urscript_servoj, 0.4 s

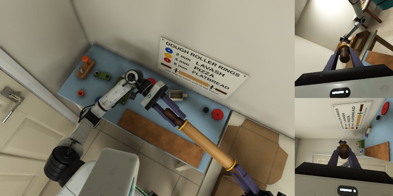R joints 4 37 15 89 -47 86 -159, 437 -261 227, 25 96 15, -12 19 -97, 33. L joints 34 24 -14 98 -70 83 -107, 443 29 279, -11 -99 -12, -59 16 -79, 46. Torso joints 361. Base. Camera 189 -10 1130, 28 22 -94, 62 -78 0
servoj([0.0629, 0.6379, 0.2678, 1.5603, -0.8222, 1.5062, -2.7714]) # right
rq_move(190) # right
servoj([0.5881, 0.4148, -0.2524, 1.7116, -1.2136, 1.4459, -1.8762]) # left
rq_move(164) # left
set_torso([0.361])
set_base([0.000, 0.000, 0.0000])

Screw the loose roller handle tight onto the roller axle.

servoj([0.0617, 0.6272, 0.2687, 1.5554, -0.8104, 1.5071, -2.7743]) # right
rq_move(255) # right
servoj([0.5409, 0.5217, -0.3160, 1.7983, -1.1639, 1.2657, -1.0329]) # left
